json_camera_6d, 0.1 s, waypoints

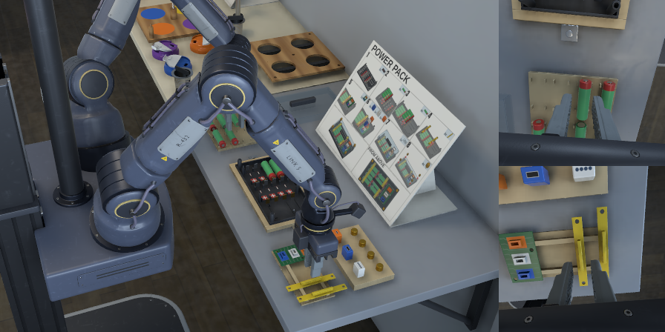R 135 214 1497, -2 78 63, 35 59 -72, 22. L -39 -114 1899, -1 78 62, -93 21 -29, 25. Base. Camera 1169, 2 -78 -63
{"right": {"position": [0.135, 0.214, 1.497], "rotation": [0.935, -0.210, 0.286, 0.354, 0.591, -0.725], "gripper": 0.022}, "left": {"position": [-0.039, -0.114, 1.899], "rotation": [0.357, 0.583, -0.729, -0.934, 0.214, -0.286], "gripper": 0.025}, "base": [0.000, 0.000, 0.000]}

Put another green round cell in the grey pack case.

{"right": {"position": [0.134, 0.215, 1.497], "rotation": [0.935, -0.210, 0.286, 0.354, 0.591, -0.725], "gripper": 0.022}, "left": {"position": [-0.049, -0.122, 1.913], "rotation": [0.357, 0.588, -0.725, -0.934, 0.214, -0.287], "gripper": 0.025}, "base": [0.001, -0.001, 0.000]}
